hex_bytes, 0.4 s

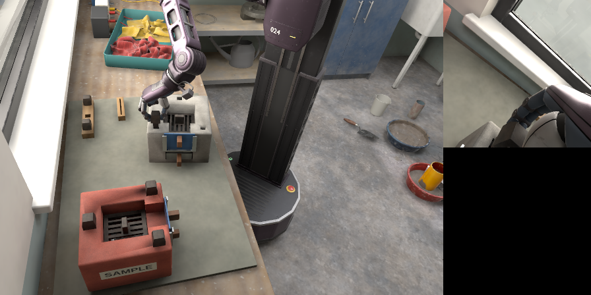R -123 634 749, 1 100 1, -100 1 -9, 22, tips 13 21 104, 19 55 105, 6 55 105, -9 35 47, -18 35 43. Base. Camera 815, 8 70 71, 99 -11 0

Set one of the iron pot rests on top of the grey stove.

8088078F0800800800EAD800800800800800800800800800800800800800800800800800800
